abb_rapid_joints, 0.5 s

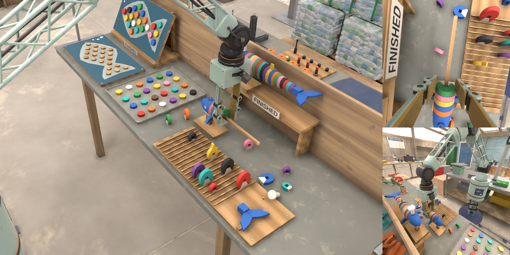R joints 35 54 79 1 48 84, 788 -527 104, 0 1 -100, -87 49 1, 53. Torso joints 187. Base. Camera -346 -917 1027, 70 33 -63, 43 -90 0
MoveAbsJ [35.0,54.1,78.9,0.6,47.6,83.7], vmax, fine, tool0;
g_MoveTo 53.3;
Set_torso [187.4];
Set_base [0.0,0.0,0.0];

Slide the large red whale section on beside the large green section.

MoveAbsJ [35.1,53.7,79.2,1.2,47.4,83.1], vmax, fine, tool0;
g_MoveTo 77.8;
Set_base [0.1,0.2,0.1];
